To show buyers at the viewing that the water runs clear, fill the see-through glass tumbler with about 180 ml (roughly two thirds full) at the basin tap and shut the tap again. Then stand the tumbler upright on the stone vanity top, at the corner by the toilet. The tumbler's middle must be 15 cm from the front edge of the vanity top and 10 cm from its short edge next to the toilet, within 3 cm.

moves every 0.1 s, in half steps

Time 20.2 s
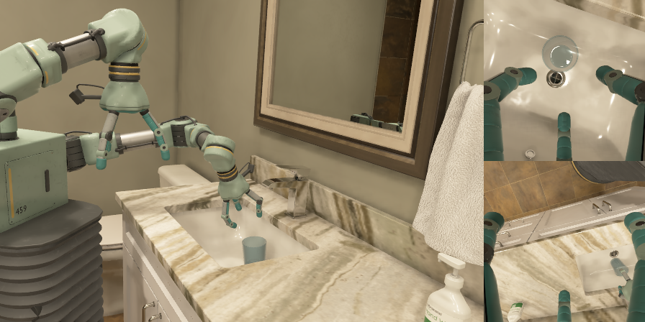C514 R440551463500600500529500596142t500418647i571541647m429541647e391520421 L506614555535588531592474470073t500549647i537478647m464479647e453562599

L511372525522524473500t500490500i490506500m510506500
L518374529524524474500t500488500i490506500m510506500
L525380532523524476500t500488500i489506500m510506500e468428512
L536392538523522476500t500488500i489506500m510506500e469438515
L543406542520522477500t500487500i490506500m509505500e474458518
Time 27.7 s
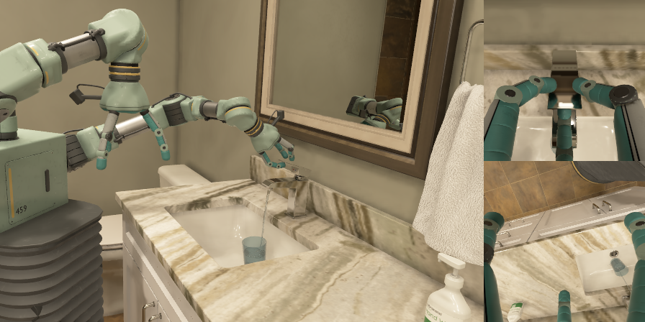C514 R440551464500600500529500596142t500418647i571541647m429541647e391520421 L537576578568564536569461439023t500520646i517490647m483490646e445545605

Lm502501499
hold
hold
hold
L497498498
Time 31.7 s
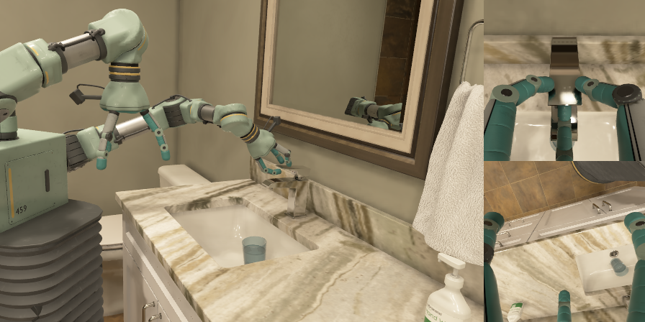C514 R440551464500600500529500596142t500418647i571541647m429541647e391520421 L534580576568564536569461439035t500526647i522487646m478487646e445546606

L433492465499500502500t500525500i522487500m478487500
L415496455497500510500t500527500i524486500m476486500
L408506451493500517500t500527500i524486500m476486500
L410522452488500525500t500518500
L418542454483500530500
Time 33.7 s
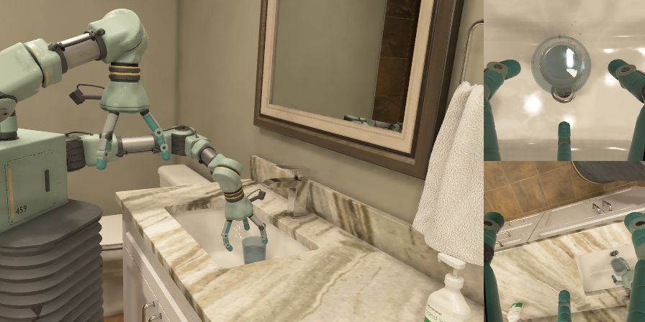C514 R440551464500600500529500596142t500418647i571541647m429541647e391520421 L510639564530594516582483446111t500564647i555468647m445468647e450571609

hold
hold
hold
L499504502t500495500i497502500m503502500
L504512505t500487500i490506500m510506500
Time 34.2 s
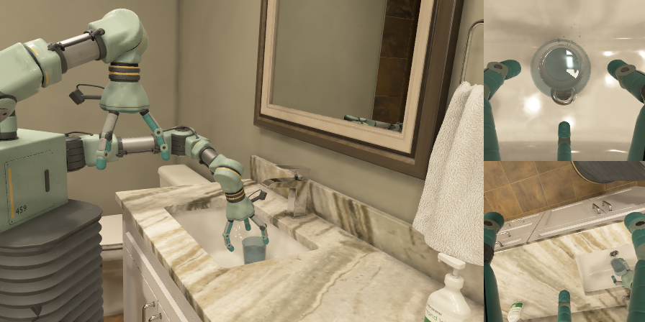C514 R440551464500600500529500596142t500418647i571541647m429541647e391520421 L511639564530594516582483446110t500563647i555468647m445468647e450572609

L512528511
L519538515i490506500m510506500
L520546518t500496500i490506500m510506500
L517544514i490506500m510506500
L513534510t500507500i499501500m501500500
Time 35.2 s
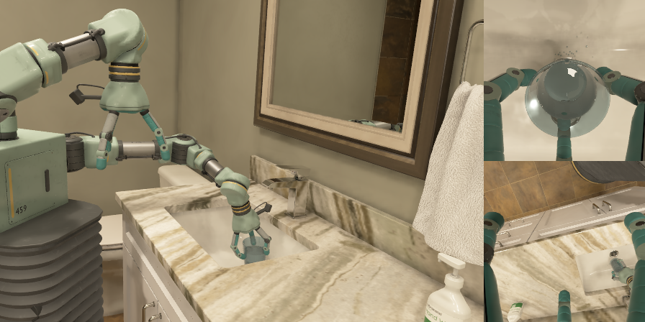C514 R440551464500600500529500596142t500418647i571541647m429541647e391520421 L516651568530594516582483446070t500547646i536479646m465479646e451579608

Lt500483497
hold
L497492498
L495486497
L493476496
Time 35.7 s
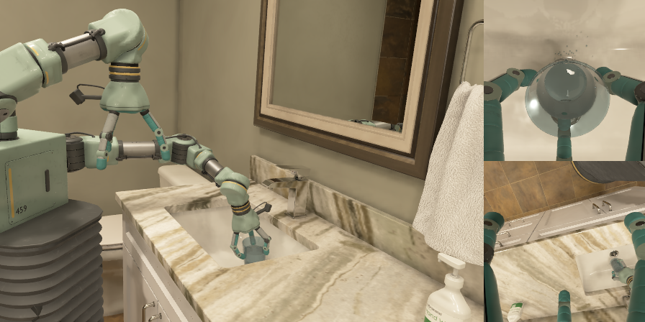C514 R440551464500600500529500596142t500418647i571541647m429541647e391520421 L516650568530594516582483446070t500547646i536479646m465479646e451578608

L491468495
L491468495
L490474497
hold
hold
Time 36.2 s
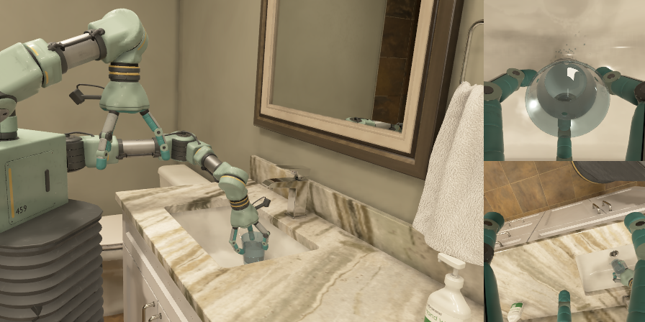C514 R440551464500600500529500596142t500418647i571541647m429541647e391520421 L515646567530594516582483446070t500547646i536479646m465480646e450576609

Li475514491m526513491
hold
hold
L493490496
L487488495499500502500
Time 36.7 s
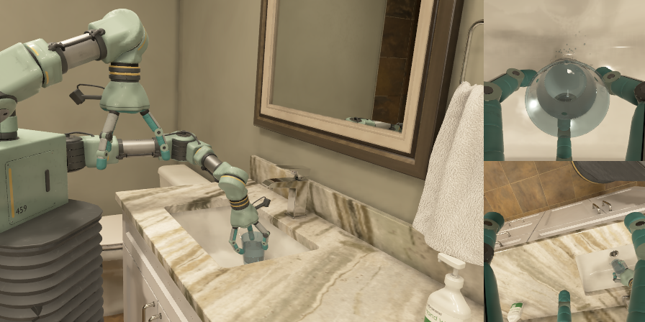C514 R440551464500600500529500596142t500418647i571541647m429541647e391520421 L514646567530594516582483446070t500547646i536478646m465479646e450576609

L476482494498500503500
L464476491497502505500
L451466489496502507500
L442456489495502509500
L436442496495504509500
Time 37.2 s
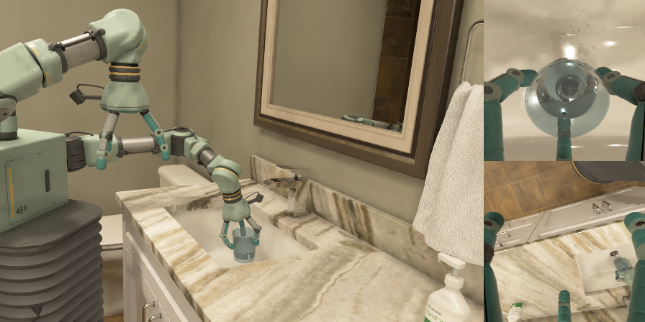C514 R440551464500600500529500596142t500418647i571541647m429541647e391520421 L506641565525596513582486445070t500547646i536478646m465479646e448573612

L433434506496508507500
L435422519497512505500
L436416529500516504500
L439408539501520503500
L440402547501522503500
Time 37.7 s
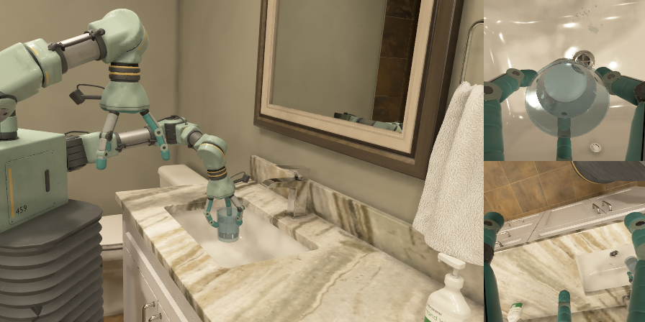C514 R440551464500600500529500596142t500418647i571541647m429541647e391520421 L492624571524597510576488437070t500547646i536478646m465479646e441565623

L440400551499522502500i474514491m526512491
L439402553500522500500
L435412555500524500500
L432422556500526500500
L425438561502528501500
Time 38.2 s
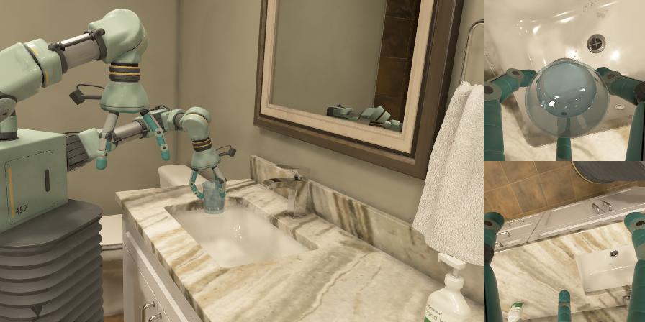C514 R440551464500600500529500596142t500418647i571541647m429541647e391520421 L479606583525597505564487424070t500547646i536478646m465479646e427560636

L418452564502530501500
L409470569502532501500
L404482570500534500500
L401492571500536500500
L400496573500536500500
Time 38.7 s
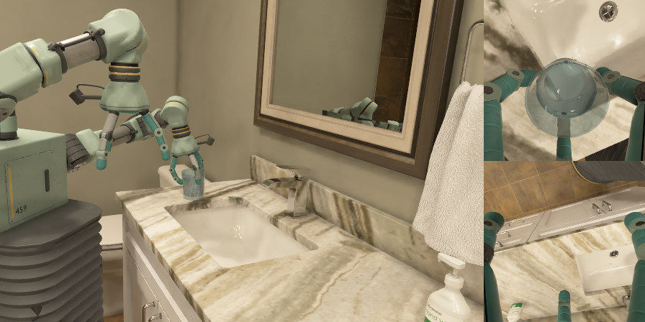C514 R440551464500600500529500596142t500418647i571541647m429541647e391520421 L460602598526597498543487411070t500547646i536478646m465479646e408568650

L400496573502536501500
L402498574502536501500
L407500569502534501500t500484498i474513491m527512491
L414506564500530500500
L428512556502524501500
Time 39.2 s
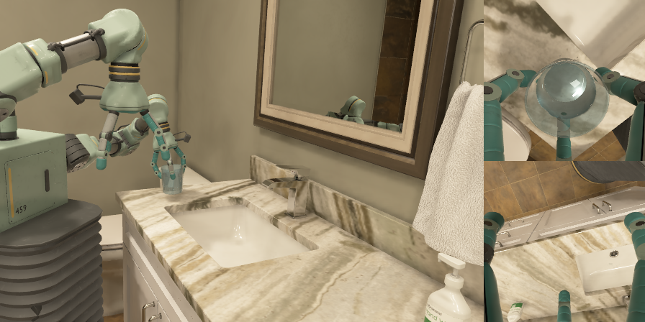C514 R440551464500600500529500596142t500418647i571541647m429541647e391520421 L440603613525597492519487403070t500546646i536478646m465478646e388586658

L442518548502518501500e419534510
L457522536502512501500e431514505
L473524524e442508505
L485520515
L492516507
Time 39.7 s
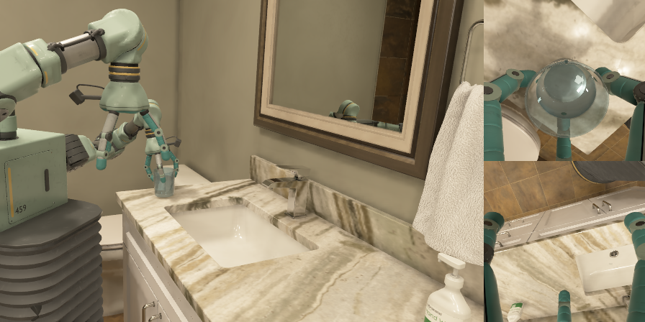C514 R440551464500600500529500596142t500418647i571541647m429541647e392520421 L434609620524597491512488402070t500546646i536478646m465478646e373591659

L496508503
L496504500
hold
hold
L498502499t500489498i479510494m521509494
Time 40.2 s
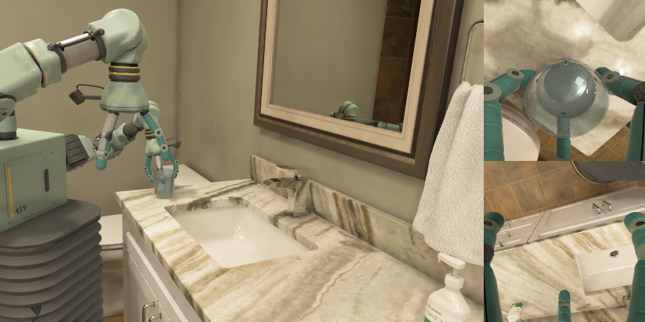C514 R440551463500600500529500596142t500418647i571541647m429541647e392520421 L433610620524597491513488402070t500546646i536478646m465478646e372592659

L498500499t500496500i493504499m507503499
L497498498t500501500i500499500m499500500
L497496498t500502500i501499500m498499500
Lt500503500i502498500m497499500
L497492498t500504500i502498500m496498500
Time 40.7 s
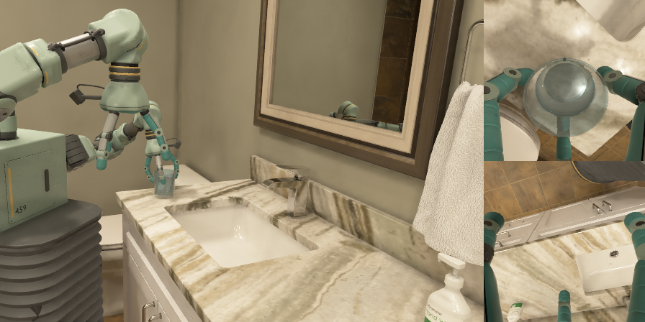C514 R440551464500600500529500596142t500418647i571541647m429541647e392520421 L434610620524597491513488402076t500549646i539476646m463477646e372592659

L496484500t500512500i512494500m487493500
L496474500t500518500i518491499m481490500
L493458501t500513500i516492500e505464503
L490440501t500506500i509496500m490495500e504450505
L484422505e502440505
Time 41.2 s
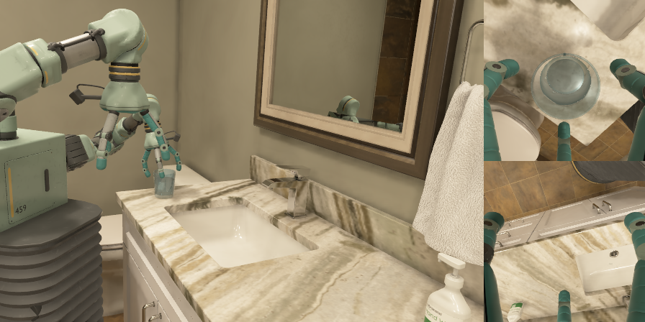C514 R440551464500600500529500596142t500418647i571541647m429541647e392520421 L433604620524597491513488402114t500566646i556467647m445468646e372587660

L476410507e500434504
Re503500502 L464400512e486428501
L455396516e469420499
L446398518e450416495
L448404519e441414490
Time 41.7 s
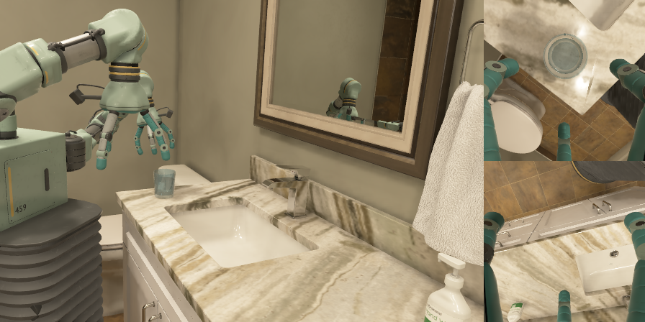C514 R440551464500600500529500596142t500418647i571541647m429541647e392520421 L424582624524597491513488402115t500565647i557467647m444467647e367571660

L456424514e445428488
L470444509e457442487
L484470505
L492486502
hold
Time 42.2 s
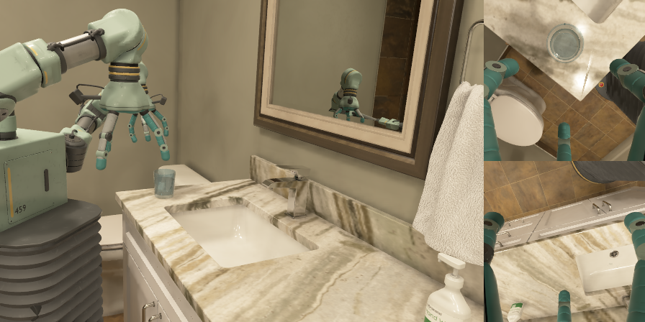C514 R440551464500600500529500596142t500418647i571541647m429541647e392520421 L419573626524597491512488402115t500565647i557467647m444467647e358560658

hold
hold
hold
hold
hold
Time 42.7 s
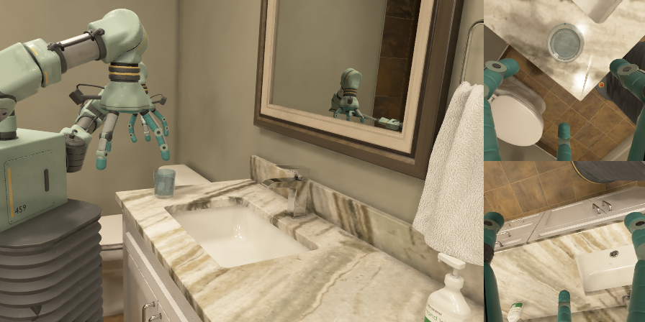C514 R440551464500600500529500596142t500418647i571541647m429541647e392520421 L419573626524597491513488402115t500565647i557467647m444467647e358560658

hold
hold
hold
hold
hold
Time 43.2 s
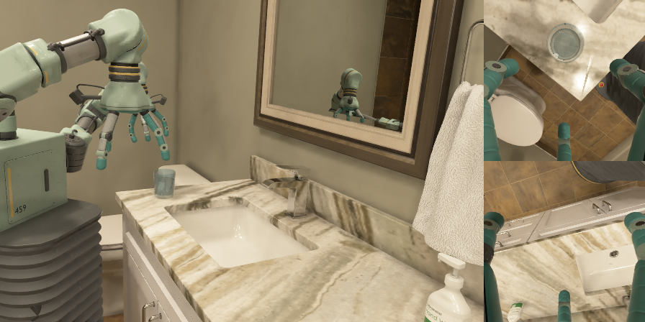C514 R440551464500600500529500596142t500418647i571541647m429541647e392520421 L419573626524597491513488402115t500565647i557467647m444467647e358560658

hold
hold
hold
hold
hold
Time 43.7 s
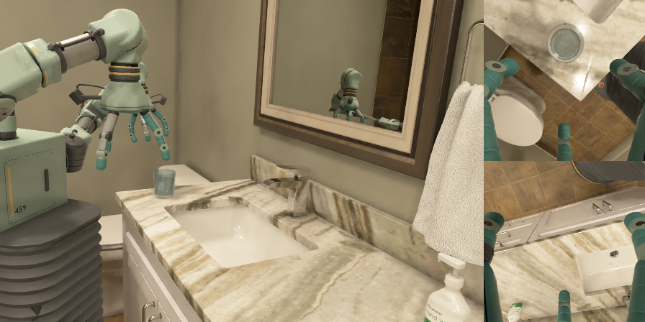C514 R440551464500600500529500596142t500418647i571541647m429541647e392520421 L419573626524597491513488402115t500565647i557467647m444467647e358560658

done
